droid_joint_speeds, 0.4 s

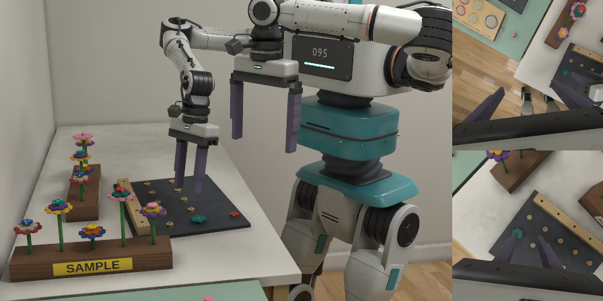R joints 99 33 -110 106 84 -69 65, 469 -123 98, 16 2 -99, 15 -99 0, 53. L joints 113 33 -96 95 -71 95 -108, 460 138 281, 0 0 -100, 17 -99 0, 128. Torso joints 381. Camera 1198 937 602, -60 -74 -30, -78 62 1

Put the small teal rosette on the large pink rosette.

[-0.12, -0.22, -0.01, -0.05, -0.11, 0.04, 0.17, 0.59, 0.00, 0.00, 0.00, 0.00, 0.00, 0.00, 0.00, 0.00, 0.000]
